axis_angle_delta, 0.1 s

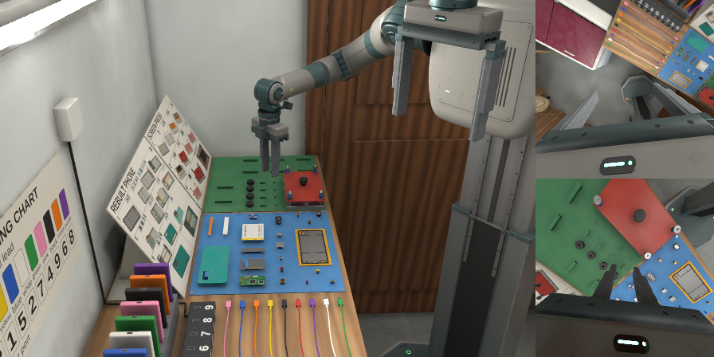R 259 -571 121, 0 0 -100, 0 100 0, 39. L 500 152 562, 0 0 -100, 0 -100 0, 128. Base. Camera 1152 577 843, -54 -70 -46, -79 62 -2

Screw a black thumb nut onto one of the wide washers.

right position: 2.6 -4.8 -2.8; rotation: -0.04 -0.03 1.00 8.5
left position: 0.0 0.0 0.0
base: 0.0 0.0 0.0
